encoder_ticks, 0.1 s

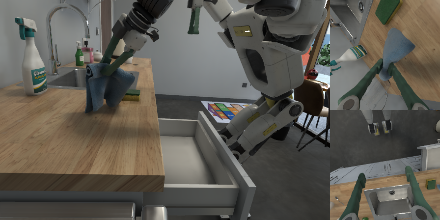R joints 164 3 -91 99 -83 42 -172, 433 7 1194, 0 0 -100, 0 100 0, 124. L joints 134 53 -102 58 -56 20 139, 800 532 1054, 55 -27 -79, -43 72 -55, 9. Torso joints 404. Camera 677 1176 1164, -10 -93 -34, -99 8 8
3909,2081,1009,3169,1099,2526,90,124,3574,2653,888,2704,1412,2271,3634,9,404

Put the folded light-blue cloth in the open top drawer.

3909,2081,1009,3169,1099,2526,90,124,3536,2703,913,2694,1456,2330,3597,5,404
